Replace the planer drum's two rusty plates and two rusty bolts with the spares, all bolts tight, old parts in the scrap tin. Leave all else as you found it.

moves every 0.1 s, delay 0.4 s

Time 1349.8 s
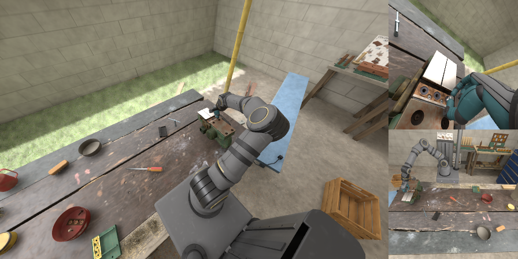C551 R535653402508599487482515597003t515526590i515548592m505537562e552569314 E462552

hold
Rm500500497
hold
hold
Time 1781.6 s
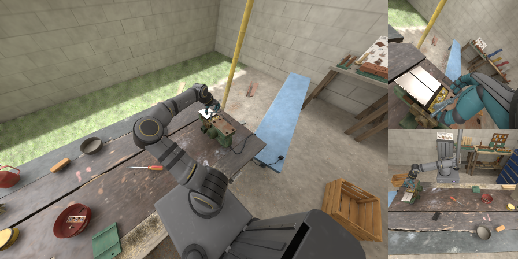C551 R525635395497600500590503543053t513506604i520571605m506572605e463586315 E462552

R501499498498504499500e503505503
R499498500499467500500
R498495500499438500500
R497492500500423500500e455475448
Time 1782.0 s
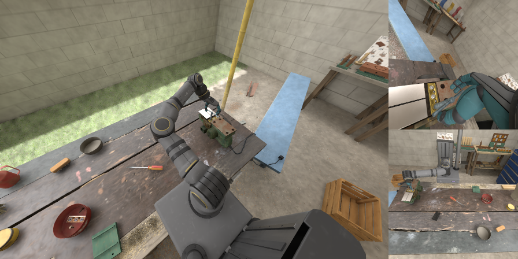C551 R526636395499600502591501458053t513506604i520571605m506572605e472598331 E462552

R497490499500416499500e466459445
R498489498500415498500e486439447
R499489497501415498500e513418452
R500490496501416498500
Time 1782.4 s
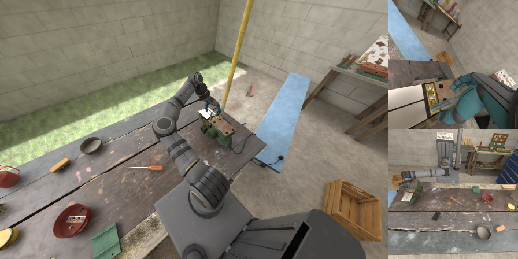C551 R526636395499600501595501469053t513506604i520571605m506572605e470598329 E462552

R501494496501418498500
R501497496501419499500
R500498497501418499500e604439491
R500494499502416499500
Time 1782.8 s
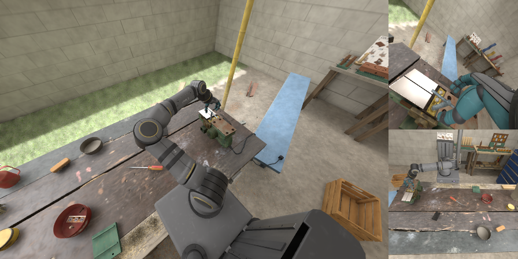C551 R525632395498600500585502553053t513506604i520571605m506572605e463582313 E462552

R500491500504414500500
R501492500504414501500e539515543
R502495500503413502500
R502498499501413502500
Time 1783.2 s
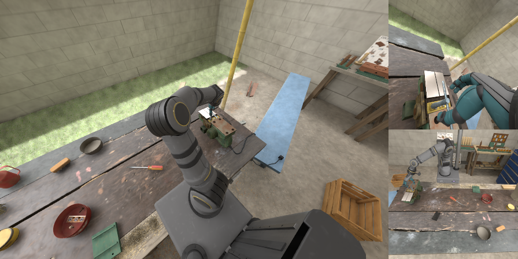C551 R525632393499600497516504599053t513506604i520571605m506572605e489554306 E462552

R502503498500427502500
R503508497499451502500
R502513497
R501517498
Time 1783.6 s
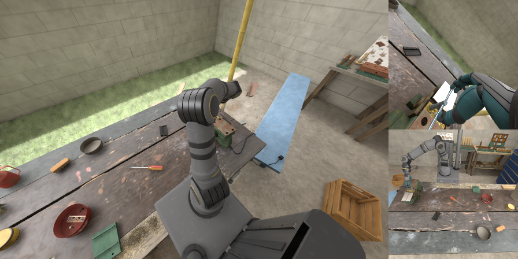C551 R525630394502600500434502575053t513506604i520571605m506572605e503555315 E462552

R499516500499510501500
R499512501499536500500e486486484
R498506501500560500500e478472467
R498501501500575500500e473466454
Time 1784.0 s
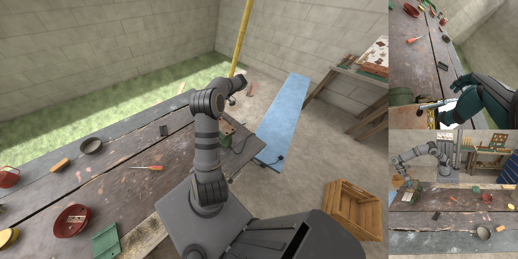C551 R525632393501600501402501522053t513506604i520571605m506572605e510564327 E462552

R498500501501582501500
R499500501500585501500
R500501500500586501500e461486458
R500502501500585500500
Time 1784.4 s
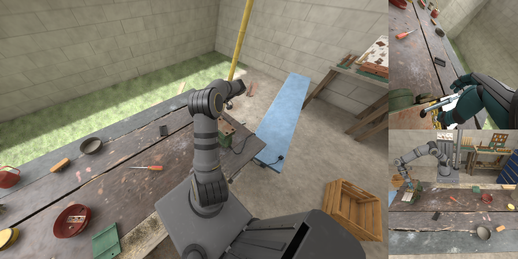C551 R525636393501600500411501545053t513506604i520571605m506572605e507562325 E462552

R500500503502583499500
R500496505503580498500
R500492506504579497500
R499492505503581497500e426607524
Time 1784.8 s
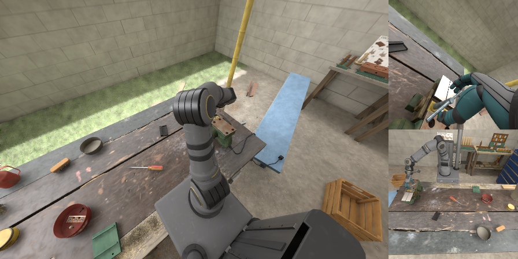C551 R525636394500600498476502597053t513506604i520571605m506572605e499553310 E462552

R500495504501584497500e459600534
R501499502500586497500e491583544
R503501500499587497500
R504502499499587497500
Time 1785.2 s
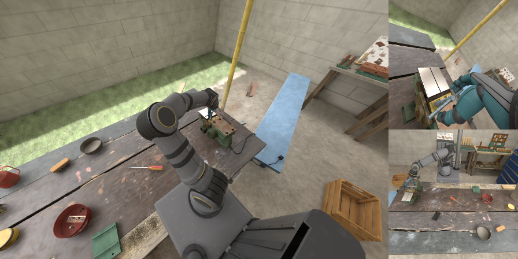C551 R526637394498600498557503582053t513506604i520571605m506572605e472567310 E462552

R504502498498580498500e551525552
R503501497498557498500e542514538
R502500497498533499500
hold
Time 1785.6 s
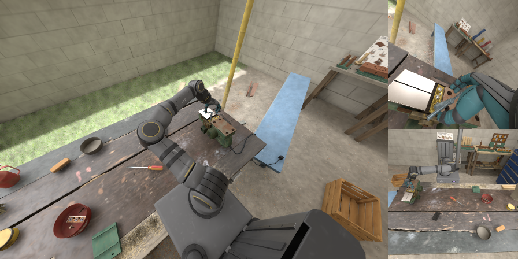C551 R525636395498600501599502510053t513506604i520571605m506572605e463594321 E462552

hold
hold
hold
R500499501500475500500
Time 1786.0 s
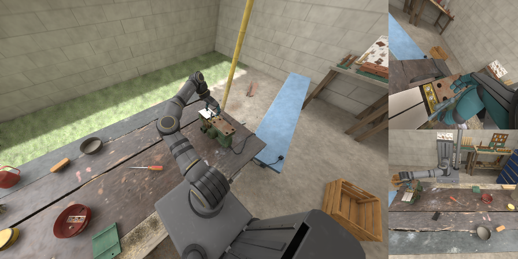C551 R526636395500600501584500445053t513506604i520571605m506572605e475600333 E462552

R499497501500450500500
R497494501500429500500e451483452
R497491499500419499500e456471445
R498489498500415498500e470454444
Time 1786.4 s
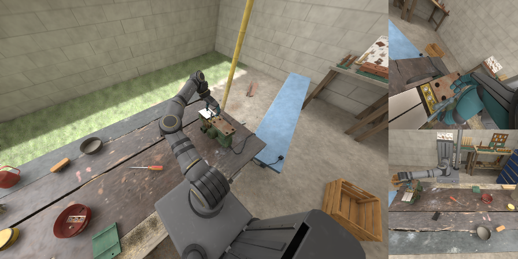C551 R526636395500600500581500441053t513506604i520571605m506572605e477600335 E462552

R498488497500414498500e492433448
R499489497501415497500e522411454
R500491496501417498500e556398461
R501495496501419498500
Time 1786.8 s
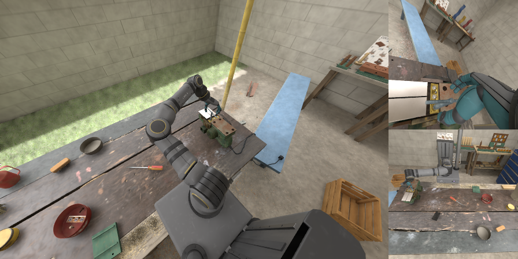C551 R526635395498600500600502495053t513506604i520571605m506572605e465595324 E462552

R501498496501419499500
R500497497502418499500e601448495
R500494499503416500500
R500491500504414500500
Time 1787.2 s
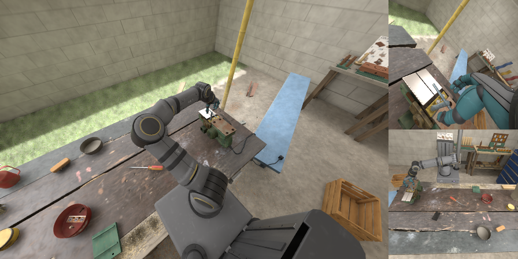C551 R525632395498600499566502575053t513506604i520571605m506572605e467572310 E462552

R501493500503413501500
R502496500502413502500e530532556
R503499499500415502500e528540558
R503505498499433502500
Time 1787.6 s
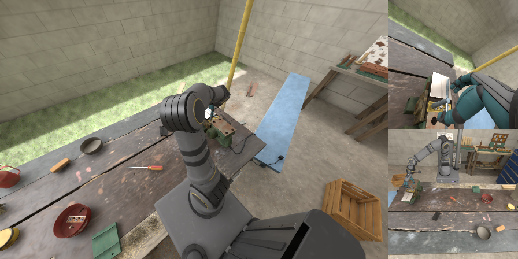C551 R525632393500600497488503599053t513506604i520571605m506572605e496552307 E462552

R502510497499458502500
R501515497499480502500
R500518498499494501500
R499515500500518501500
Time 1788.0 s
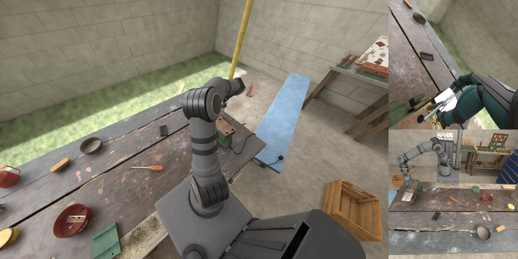C551 R525630394502600501415502553053t513506604i520571605m506572605e506558321 E462552

R499510501500544500500
R498504501500566500500e477468461
R498501500500578500500e472465451
R498500501500584501500
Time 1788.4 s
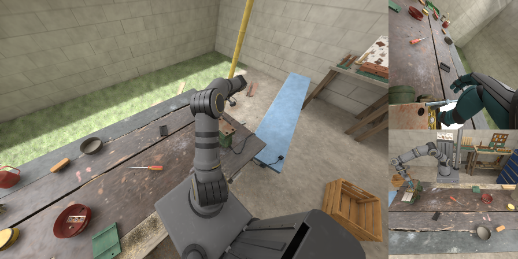C551 R525634393500600501402500519053t513506604i520571605m506572605e510565329 E462552

R499500501500586501500
R500501501500586501500e455492463
R500501501501584500500
R500499503502582499500
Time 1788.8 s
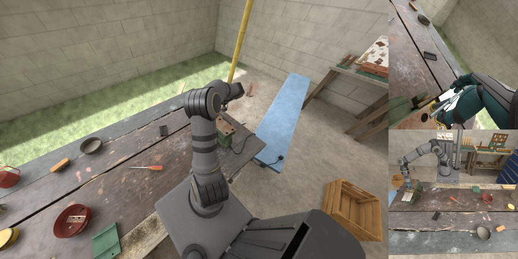C551 R525636394501600500425501566053t513506604i520571605m506572605e505558320 E462552

R500495505503580497500
R500492506503580497500
R500493505502582496500e435608527
R500496504501584497500e470596538
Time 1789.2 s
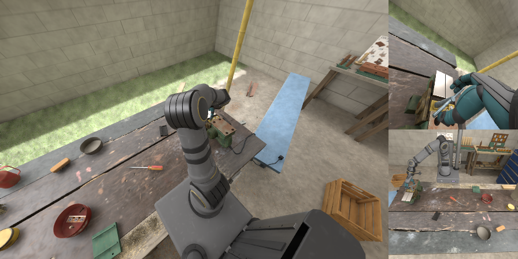C551 R525638393499600497504504600053t513506604i520571605m506572605e493554309 E462552

R502499502500586497500e500575545
R503501500500587497500
R504502498499587497500
R504501497498574498500e550520549
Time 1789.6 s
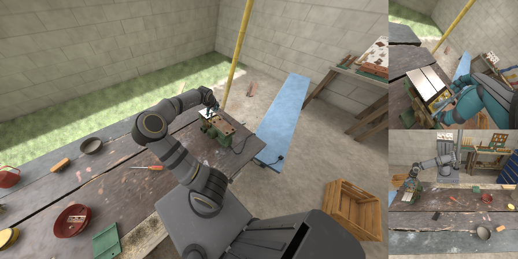C551 R526636395497600499577503564053t513506604i520571605m506572605e465578312 E462552

R503500497498550498500
R501499498499513499500
R499498500499473500500
R498496500499443500500e459489462
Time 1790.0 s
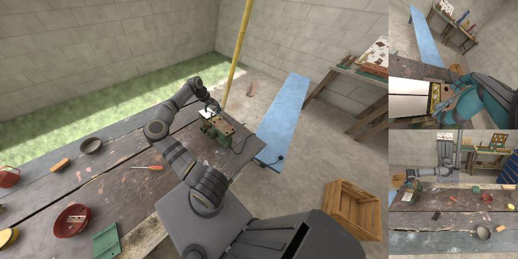C551 R526636395498600501598502481053t513506604i520571605m506572605e467597326 E462552

R497493500499425500500e454477448
R497490499500418499500e463462445
R498488498500415499500e481442446
R499489497500415498500e507421451
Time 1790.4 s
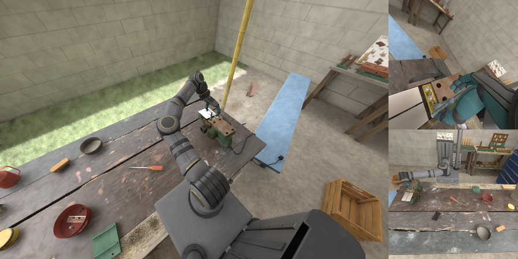C551 R526636395500600501587500451053t513506604i520571605m506572605e473599332 E462552

R500490496501416498500e539403457
R500493496501417498500e574397465
R500497496501418499500e601407474
R500498497501418499500e607432487
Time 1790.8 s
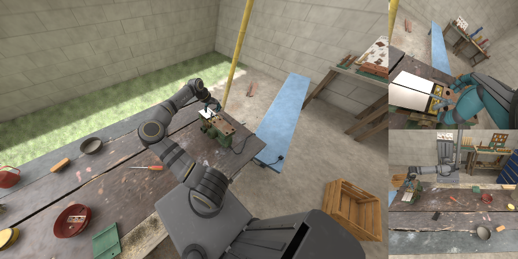C551 R525634395498600500596502528053t513506604i520571605m506572605e462590318 E462552

R500496498502417499500
R500492500504415500500e564490522
R501491501504414501500e542511539
R501494500503413502500e532526552
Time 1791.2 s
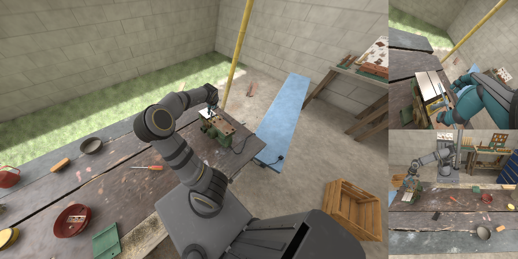C551 R525632394499600498540503592053t513506604i520571605m506572605e478561307 E462552

R502498499501413502500e530536558
R503502498500422502500
R503507497499446502500
R503512498499470502500
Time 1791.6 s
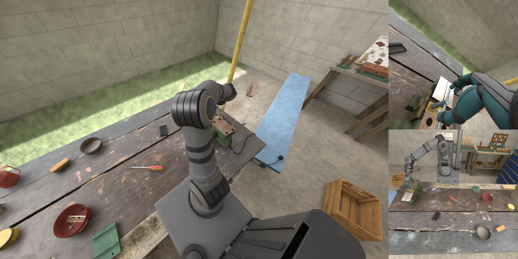C551 R525631393502600498456502590053t513506604i520571605m506572605e501553311 E462552

R501516498
R500517499
hold
R500507500
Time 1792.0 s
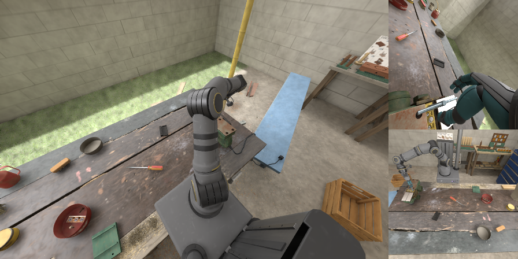C551 R525631393502600501404501529053t513506604i520571605m506572605e508562326 E462552

hold
hold
hold
R499500501500524500500
